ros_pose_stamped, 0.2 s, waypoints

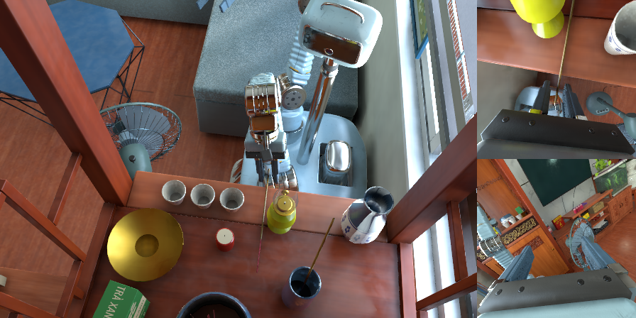R 378 -316 958, 39 92 -7, 87 -39 -31, 94. L 109 357 1022, -18 36 -91, 98 0 -19, 26. Camera 129 848 1966, 6 -49 -87, -99 -14 1
right_pose: {position: {x: 0.3778, y: -0.3160, z: 0.9578}, orientation: {x: -0.665, y: -0.303, z: -0.502, w: 0.462}}
right_gripper: {position: 0.0940}
left_pose: {position: {x: 0.1086, y: 0.3569, z: 1.0215}, orientation: {x: -0.703, y: -0.680, z: -0.062, w: 0.197}}
left_gripper: {position: 0.0262}

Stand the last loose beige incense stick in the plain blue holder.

right_pose: {position: {x: 0.3777, y: -0.3160, z: 0.9578}, orientation: {x: -0.665, y: -0.304, z: -0.502, w: 0.461}}
left_pose: {position: {x: 0.1082, y: 0.3589, z: 1.0167}, orientation: {x: -0.704, y: -0.681, z: -0.060, w: 0.195}}
